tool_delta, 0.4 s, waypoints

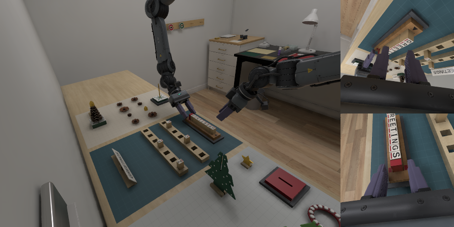R 60 464 735, 46 57 -68, -83 0 -56, 40. L 183 398 613, -51 82 26, -45 0 -90, 33. Base. Camera 505, -4 52 85, 100 7 0

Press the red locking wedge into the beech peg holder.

R524500447500491501500 L500500500
